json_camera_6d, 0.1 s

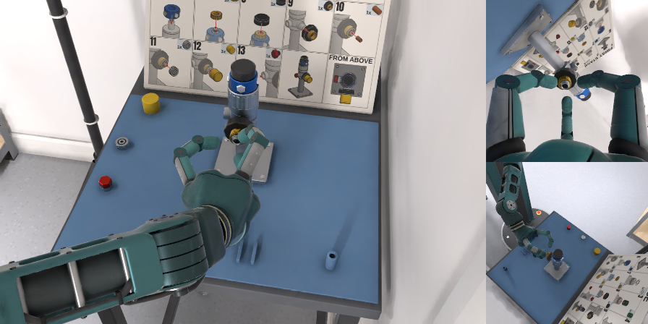R -13 -28 717, 14 -72 68, -38 -67 -64, 35, tips 0 -26 137, 23 13 136, -23 13 136. Base. Camera 613, -1 -67 -74
{"arm": {"position": [-0.013, -0.028, 0.717], "rotation": [-0.916, 0.166, 0.366, -0.376, -0.675, -0.635], "gripper": 0.035, "thumb": [0.000, -0.026, 0.137], "index": [0.023, 0.013, 0.136], "middle": [-0.023, 0.013, 0.136]}, "base": [0.000, 0.000, 0.000]}

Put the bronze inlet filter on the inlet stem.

{"arm": {"position": [-0.024, -0.020, 0.708], "rotation": [-0.866, 0.375, 0.332, -0.500, -0.657, -0.564], "gripper": 0.034, "thumb": [0.000, -0.025, 0.136], "index": [0.022, 0.013, 0.136], "middle": [-0.022, 0.013, 0.136]}, "base": [0.000, 0.000, 0.000]}
